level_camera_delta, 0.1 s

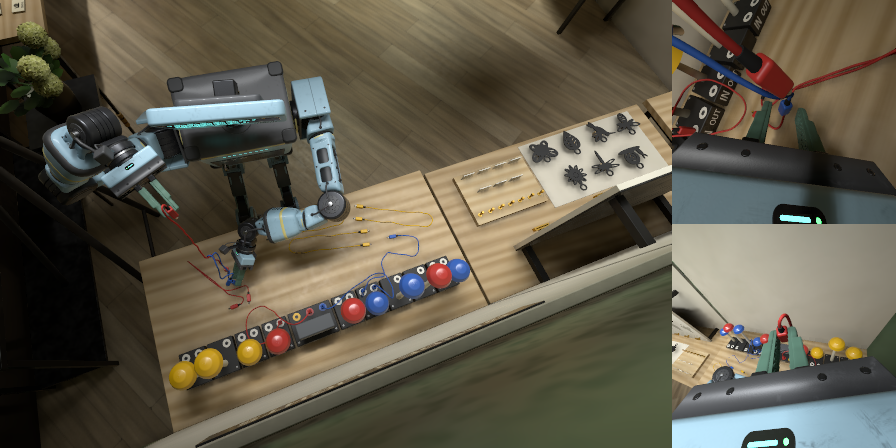R -315 725 297, 64 41 -65, -71 0 -70, 13. L -303 1357 284, -29 63 -72, -46 57 68, 34. Base. Camera 2208, 4 94 35, 100 -5 0

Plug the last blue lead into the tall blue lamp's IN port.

R500499501500500500487 L493506494495491501500 B500500500
